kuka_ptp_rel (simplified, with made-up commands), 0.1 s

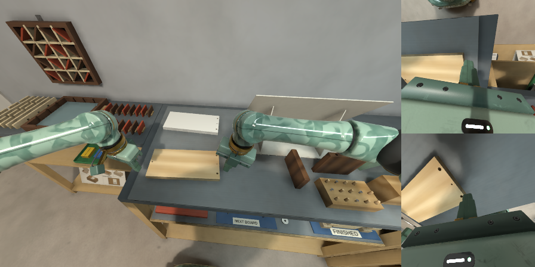R joints 88 30 -94 106 107 -89 120, 447 -66 67, -1 17 -99, -31 -94 -16, 0. L joints 69 64 -72 119 107 -94 -116, 420 258 69, 2 -18 -98, 29 94 -16, 0. Torso joints 289. Base. Head 5 46. Camera 166 7 526, 70 6 -72, 8 -100 0

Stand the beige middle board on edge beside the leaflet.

R: PTP_REL {A1 -1.21, A2 -0.34, A3 -0.34, A4 -0.42, A5 -1.82, A6 0.86, A7 -0.23}
L: PTP_REL {A1 -1.34, A2 -0.51, A3 -0.22, A4 -0.79, A5 -1.79, A6 1.29, A7 -0.80}
L: GRIP(0.5)
